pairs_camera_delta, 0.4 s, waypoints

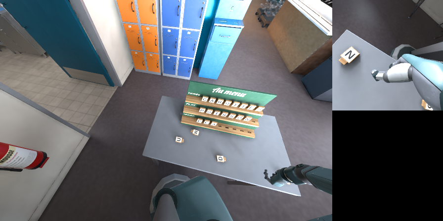R 623 368 670, 27 -4 96, -33 94 13, 0, tips 53 39 119, 20 42 64, 4 52 123. Base. Head 70 58. Camera 828, 0 -54 -84

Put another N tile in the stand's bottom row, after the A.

position x=+10 y=+5 z=+4 rotation rx=-0.5 ry=+1.0 rz=+3.5 grip=+1 thumb thumb_x=+0 thumb_y=+0 thumb_z=+0 index index_x=+0 index_y=+1 index_z=-1 middle middle_x=-1 middle_y=-1 middle_z=-1 | base forward=+0 left=+0 turn_left=+0.0 | head pan=-0.1 tilt=+0.0
